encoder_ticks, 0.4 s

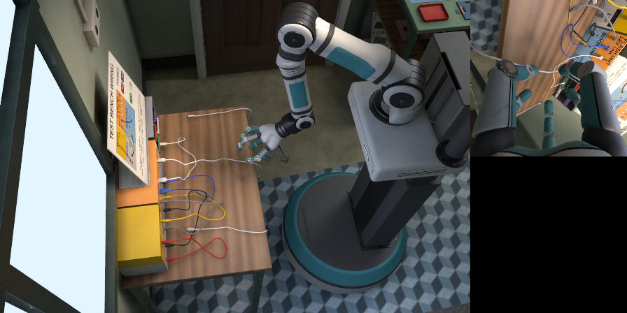R joints 21 60 135 -22 -63 27, 493 -76 893, 75 6 -65, 59 -51 63, 65, tips 0 -41 146, 39 -13 146, 24 33 147, -24 33 146, -39 -12 146. Torso joints 848. Base. Camera 626 781 2360, -5 -49 -87, -99 11 0
2285,2727,3584,1801,1336,2351,65,0,-41,146,39,-13,146,24,33,147,-24,33,146,-39,-12,146,848,0,0,2048

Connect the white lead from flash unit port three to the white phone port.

2266,2765,3640,1869,1342,1809,66,0,-41,146,39,-13,146,24,33,146,-24,33,146,-39,-12,146,848,0,0,2048
